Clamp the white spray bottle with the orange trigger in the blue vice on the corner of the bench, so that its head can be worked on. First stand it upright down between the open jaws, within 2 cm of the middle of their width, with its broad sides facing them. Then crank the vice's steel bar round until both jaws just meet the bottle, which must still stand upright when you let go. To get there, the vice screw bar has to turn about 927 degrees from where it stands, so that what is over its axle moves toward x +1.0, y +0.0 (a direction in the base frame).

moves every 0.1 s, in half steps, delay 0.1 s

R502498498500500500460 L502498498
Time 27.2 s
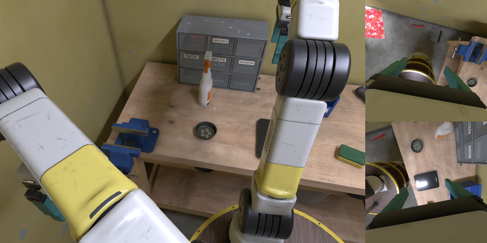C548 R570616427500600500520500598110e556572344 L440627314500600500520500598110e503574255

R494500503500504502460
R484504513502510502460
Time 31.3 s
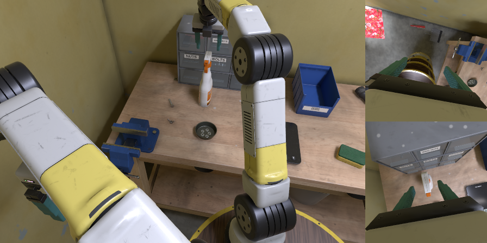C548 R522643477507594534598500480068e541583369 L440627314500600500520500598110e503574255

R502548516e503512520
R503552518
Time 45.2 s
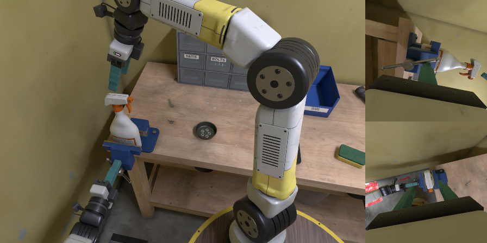C548 R450620398466594507521500598068e543572342 L436698379522501598500400501000e443634253

L443584509
R504498497 L490598500
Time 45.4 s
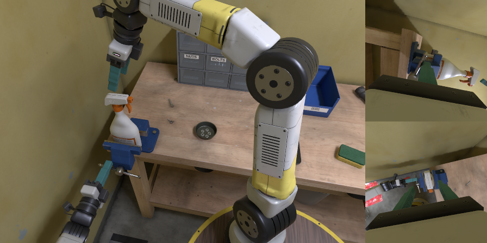C548 R449620398466594507520500598068e543572342 L427704381521501598500400500000e441640257

L527600492
L564582484
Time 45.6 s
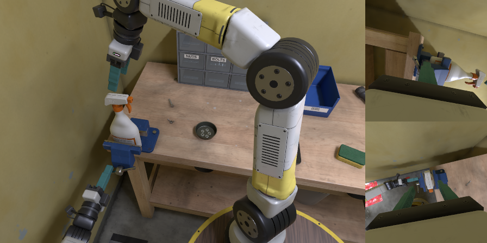C548 R450620398466594507520500598068e543572342 L428713381521499598500400499000e439649259

L592546480e495516483
L600496481e501480478
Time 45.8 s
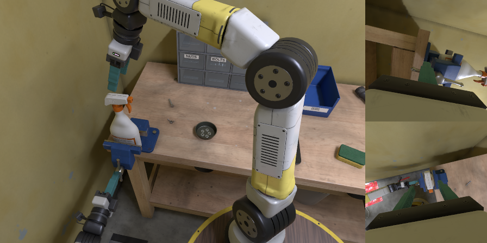C548 R449620398466594507520500598068e543572342 L433720380520500598500400500000e438654257

L598460481e504454475
R504498497 L573424487
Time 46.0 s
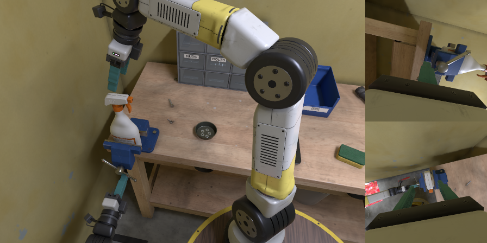C548 R449620398466594507520500598068e543572342 L444718378518500598500400500000e438652255

L534404497
L497408505
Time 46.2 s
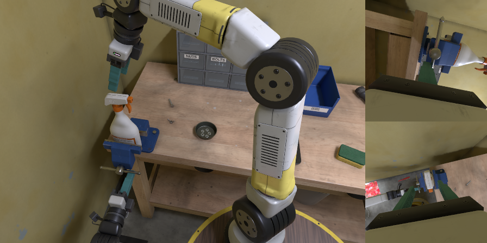C548 R450620398466594507521500598068e543572342 L449711377518502598500400502000e439645252

R503496495 L475412508
L455446509
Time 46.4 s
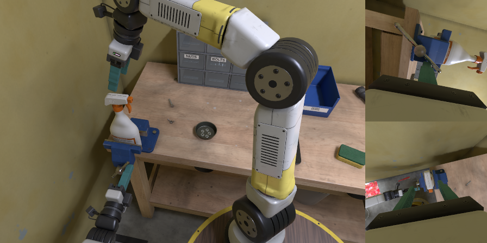C548 R450620398466594507520500598068e543572342 L448701378520501598500400501000e441638251

L453472507
L460486506
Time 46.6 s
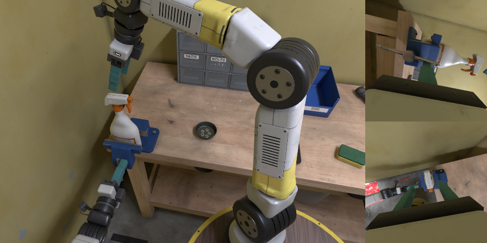C548 R450620398466594507521500598068e544572342 L444697379520501598501400501000e443634251

L472494502
L482500501
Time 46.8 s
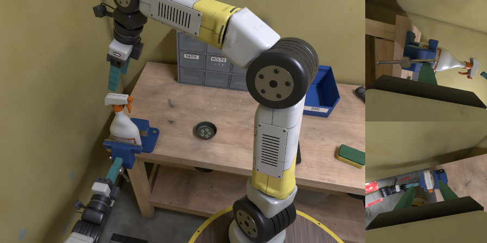C548 R450620398466594507520500598068e543572342 L439695380520501598500400501000e443634252

L488502500
hold
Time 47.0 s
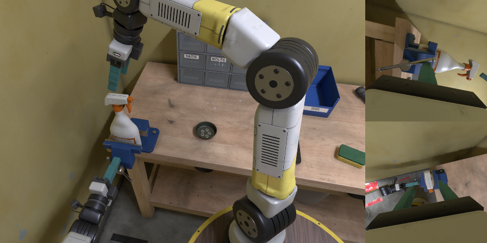C548 R449620398466594507520500598068e543572342 L437695380521501598500400501000e443634252

hold
hold
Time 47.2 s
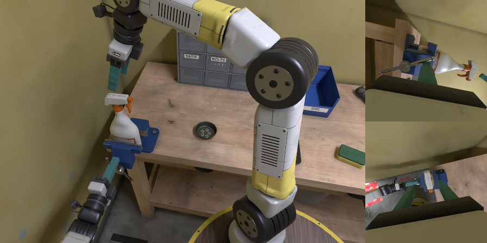C548 R449620398466594507520500598068e543572342 L436695380520501598501400501000e442634253

L509496476500500500540
L513492453500500500540
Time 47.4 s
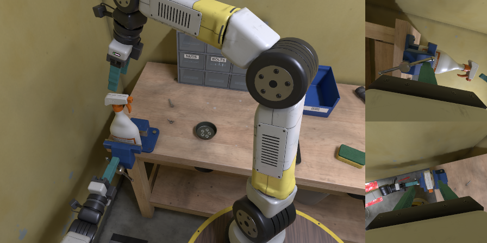C548 R449620398466594507520500598068e543572342 L436695380520501598501400500000e442634253

L508486436500500500540
L501484427500500500540
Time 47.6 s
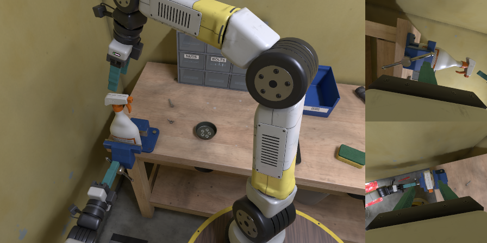C548 R449620398466594507520500598068e543572342 L437694374520501598500400501000e443632249

L497484430500500500540
L497488440500500500540
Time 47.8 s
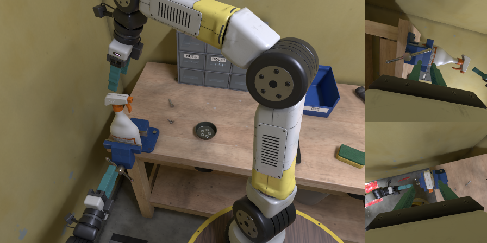C548 R450620398466594507520500598068e543572342 L437693366520501598501400501038e444629243

L499490452500502500522
L498492462
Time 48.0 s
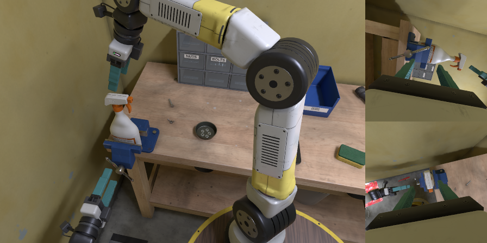C548 R450620398466594507520500598068e543572342 L436692360519501598500400501068e445626238

L501494480
L501496494
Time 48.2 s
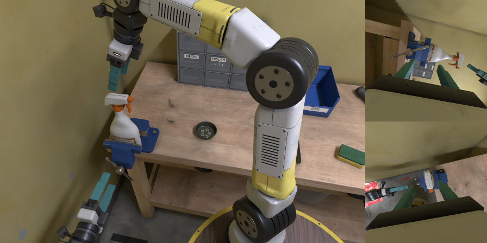C548 R450620398466594507520500598068e543572342 L436691356520501598500400501068e446625236

L502498500
hold
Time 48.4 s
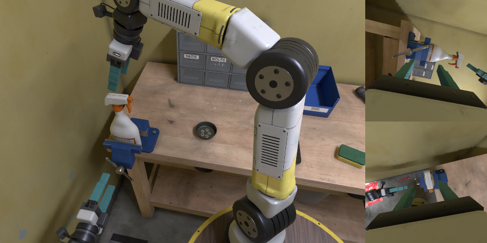C548 R450620398466594507520500598068e543572342 L436691356520501598500400501068e446624235

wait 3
L502500500
hold
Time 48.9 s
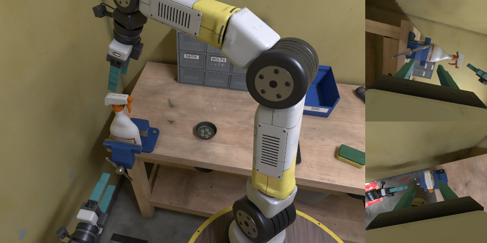C548 R450620398466594507520500598068e543572342 L436691356520501598500400501068e446625235

L502498500
hold
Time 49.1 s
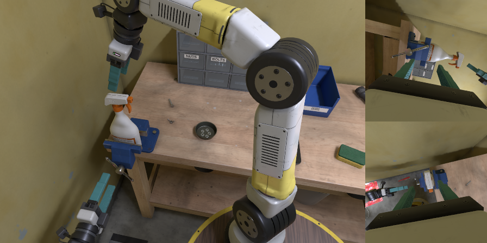C548 R450620398466594507520500598068e543572342 L436691356520501598500400501068e446625235

hold
hold
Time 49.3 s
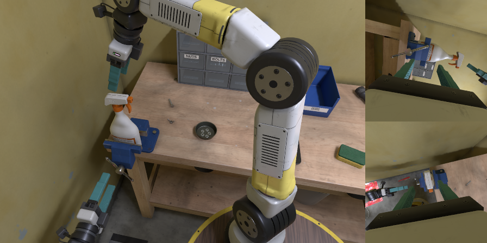C548 R450620398466594507520500598068e543572342 L436691356520501598500400501068e446625235

hold
hold
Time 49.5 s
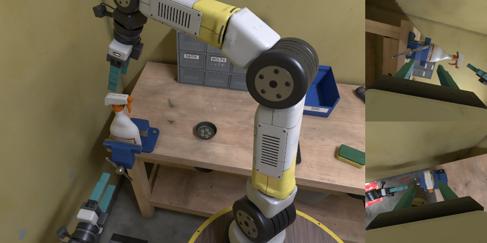C548 R450620398466594507520500598068e543572342 L436691356520501598500400501068e446625235

hold
hold
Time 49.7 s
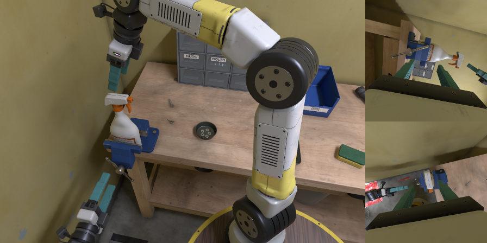C548 R450620398466594507520500598068e543572342 L436691356520501598500400501068e446625235

done
